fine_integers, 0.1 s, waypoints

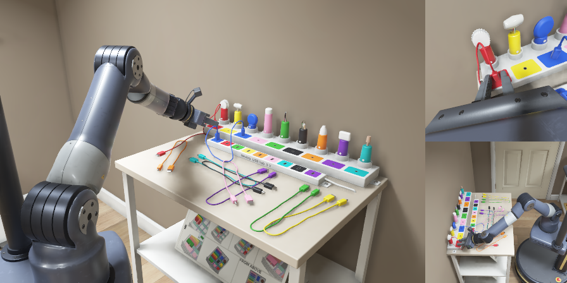R 548 555 48, 83 30 -47, 34 -94 0, 23. Base. Camera 151 -653 481, 29 88 -37, 95 -31 0
54822,55473,4838,-25110,-4417,-15048,2271,0,0,0

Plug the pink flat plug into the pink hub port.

52395,54636,6550,-25123,-4385,-14966,2271,44,-62,-1
